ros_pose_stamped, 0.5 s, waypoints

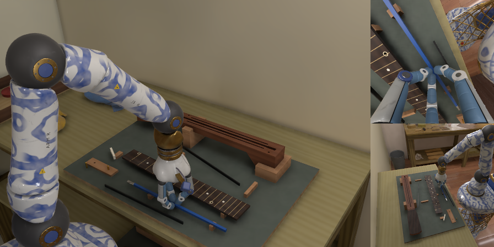R 367 -93 37, 0 0 -100, -50 86 0, 2, tips 0 -8 145, 11 6 147, -6 2 146. Base. Camera -242 -632 777, 66 53 -53, 60 -80 -5
pose: {position: {x: 0.3666, y: -0.0932, z: 0.0374}, orientation: {x: 0.260, y: -0.966, z: 0.001, w: 0.000}}
gripper: {position: 0.0025}
thumb: {thumb_x: 0.0000, thumb_y: -0.0082, thumb_z: 0.1453}
index: {index_x: 0.0112, index_y: 0.0058, index_z: 0.1471}
middle: {middle_x: -0.0064, middle_y: 0.0025, middle_z: 0.1457}
base: {forward: 0.0000, left: 0.0000, turn_left: 0.000}

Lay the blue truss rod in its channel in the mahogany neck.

pose: {position: {x: 0.3884, y: -0.0916, z: 0.0667}, orientation: {x: 0.188, y: -0.982, z: 0.001, w: 0.000}}
gripper: {position: 0.0040}
thumb: {thumb_x: 0.0000, thumb_y: 0.0048, thumb_z: 0.1383}
index: {index_x: -0.0120, index_y: -0.0070, index_z: 0.1311}
middle: {middle_x: 0.0125, middle_y: -0.0048, middle_z: 0.1337}
base: {forward: -0.0002, left: -0.0001, turn_left: 0.000}
